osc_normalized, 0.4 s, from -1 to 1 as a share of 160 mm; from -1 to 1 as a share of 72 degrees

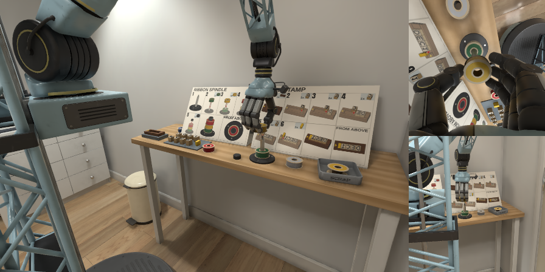R 619 -222 143, -5 1 -100, -99 15 5, 48, tips 0 -36 176, 30 31 178, 0 36 178, -30 31 178. Base. Camera -13 -654 347, 60 74 -31, 76 -65 -6

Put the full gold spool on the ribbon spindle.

[0.018, -0.060, -0.046, -0.003, -0.003, -0.011, 0.56, 0.000, 0.000, 0.000, 0.000, 0.000, 0.000, 0.000, 0.000, 0.000, 0.000, 0.000, 0.000, 0.000, 0.000, 0.000]
